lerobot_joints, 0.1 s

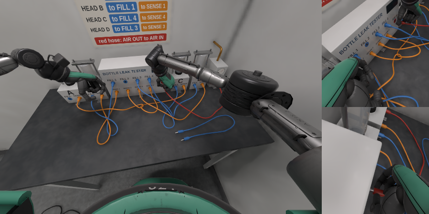R joints 80 4 -82 56 55 -95 148, 602 -11 923, 23 33 -92, 0 -94 -34, 1, tips 14 36 105, 18 58 109, 6 45 62, -10 44 56, -22 42 51. L joints 99 81 -99 111 101 -56 14, 443 270 1003, -27 -24 -93, -92 34 18, 14, tips 17 -27 106, 17 -67 107, 7 -44 74, -10 -40 66, -21 -39 60. Torso joints 301. Base. Head 0 47. Camera 109 1 1351, 63 0 -78, 0 -100 0
{"right_j1.pos": 79.9, "right_j2.pos": 4.2, "right_j3.pos": -82.2, "right_j4.pos": 56.2, "right_j5.pos": 54.9, "right_j6.pos": -95.0, "right_j7.pos": 147.6, "right_grip.pos": 1, "right_thumb_x.pos": 14.2, "right_thumb_y.pos": 35.7, "right_thumb_z.pos": 104.6, "right_index_x.pos": 18.5, "right_index_y.pos": 57.6, "right_index_z.pos": 108.9, "right_middle_x.pos": 6.4, "right_middle_y.pos": 45.5, "right_middle_z.pos": 62.4, "right_ring_x.pos": -10.0, "right_ring_y.pos": 43.8, "right_ring_z.pos": 55.7, "right_little_x.pos": -22.4, "right_little_y.pos": 42.4, "right_little_z.pos": 50.8, "left_j1.pos": 98.6, "left_j2.pos": 80.9, "left_j3.pos": -98.8, "left_j4.pos": 111.2, "left_j5.pos": 100.8, "left_j6.pos": -56.3, "left_j7.pos": 13.9, "left_grip.pos": 14, "left_thumb_x.pos": 17.2, "left_thumb_y.pos": -26.7, "left_thumb_z.pos": 106.3, "left_index_x.pos": 17.3, "left_index_y.pos": -67.0, "left_index_z.pos": 107.4, "left_middle_x.pos": 6.6, "left_middle_y.pos": -43.6, "left_middle_z.pos": 74.4, "left_ring_x.pos": -9.5, "left_ring_y.pos": -40.4, "left_ring_z.pos": 66.0, "left_little_x.pos": -20.9, "left_little_y.pos": -38.8, "left_little_z.pos": 59.5, "t1.pos": 301.0, "forward.pos": 0.0, "left.pos": 0.0, "turn_left.pos": 0.0, "pan.pos": 0.1, "tilt.pos": 47.0}

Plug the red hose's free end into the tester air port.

{"right_j1.pos": 80.3, "right_j2.pos": 2.1, "right_j3.pos": -82.0, "right_j4.pos": 51.8, "right_j5.pos": 54.8, "right_j6.pos": -93.9, "right_j7.pos": 145.5, "right_grip.pos": 0, "right_thumb_x.pos": 17.5, "right_thumb_y.pos": 45.6, "right_thumb_z.pos": 99.9, "right_index_x.pos": 20.8, "right_index_y.pos": 44.7, "right_index_z.pos": 101.4, "right_middle_x.pos": 6.5, "right_middle_y.pos": 45.4, "right_middle_z.pos": 62.5, "right_ring_x.pos": -10.1, "right_ring_y.pos": 43.4, "right_ring_z.pos": 55.0, "right_little_x.pos": -22.1, "right_little_y.pos": 42.3, "right_little_z.pos": 51.0, "left_j1.pos": 98.6, "left_j2.pos": 80.9, "left_j3.pos": -98.8, "left_j4.pos": 111.2, "left_j5.pos": 100.9, "left_j6.pos": -56.3, "left_j7.pos": 13.8, "left_grip.pos": 15, "left_thumb_x.pos": 17.2, "left_thumb_y.pos": -26.7, "left_thumb_z.pos": 106.3, "left_index_x.pos": 17.3, "left_index_y.pos": -67.2, "left_index_z.pos": 107.4, "left_middle_x.pos": 6.6, "left_middle_y.pos": -43.6, "left_middle_z.pos": 74.5, "left_ring_x.pos": -9.6, "left_ring_y.pos": -40.5, "left_ring_z.pos": 65.7, "left_little_x.pos": -21.5, "left_little_y.pos": -38.9, "left_little_z.pos": 59.5, "t1.pos": 300.9, "forward.pos": 0.1, "left.pos": 0.0, "turn_left.pos": 0.0, "pan.pos": 0.1, "tilt.pos": 47.0}
